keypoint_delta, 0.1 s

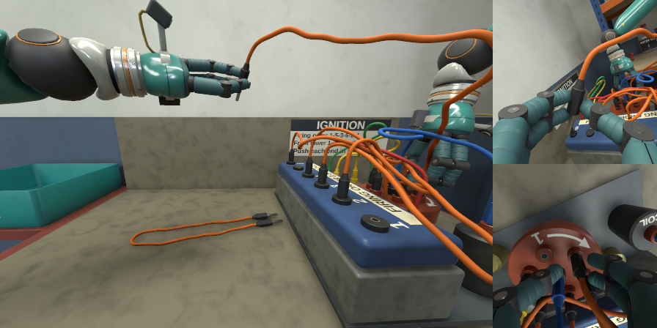R 348 109 312, -19 98 -6, -28 -11 -95, 27, tips 0 -22 145, 12 22 147, -12 22 147. L -14 -75 320, 90 -4 43, 40 47 -79, 8, tips 0 13 145, 12 -12 146, -12 -13 146. Base. Head -4 13. Camera 1071, 0 23 97, 100 0 0

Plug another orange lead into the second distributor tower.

R501495500499500496501500504t500501500i500500500m500499500 L500500500496496506503504493t500488495i500510496m500512495
